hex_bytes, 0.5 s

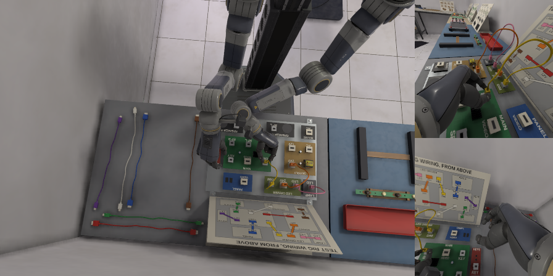R 55 966 166, 35 92 -14, -37 0 -93, 17, tips 15 24 124, 15 69 125, 6 43 74, -10 40 66, -22 39 60. L 244 1140 193, 1 73 -68, -100 6 5, 3, tips 17 -34 124, 16 -58 126, 7 -45 62, -10 -43 56, -22 -42 51. Base. Camera 1206, 1 97 24, 100 -1 0

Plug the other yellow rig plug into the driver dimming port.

8097FD803800800800D248008008008008008008008008008008008008008008007F97F2804800800800FFF800800800800800800800800800800800800800800800800800800
